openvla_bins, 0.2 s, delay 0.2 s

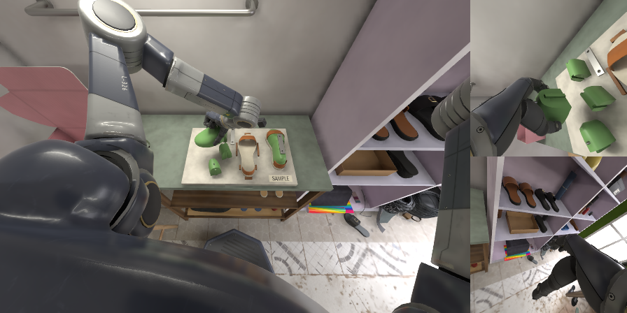R 505 186 262, 0 45 89, 72 -62 31, 96, tips 15 -12 123, 21 106 124, 4 106 125, -13 107 122, -28 104 102. L -88 -85 623, -48 59 65, 30 80 -52, 65, tips 16 -8 125, 24 -87 125, 6 -89 125, -10 -43 55, -22 -42 51. Base. Head 23 57. Camera 649, 0 -54 -84

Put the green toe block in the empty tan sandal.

128 128 128 128 128 128 255 128 128 128 128 128 128 128 128 128 128 128 128 128 128 128 144 131 126 128 156 174 133 128 128 128 128 128 128 128 128 128 128 128 128 128 128 128 128 128 128 128 128
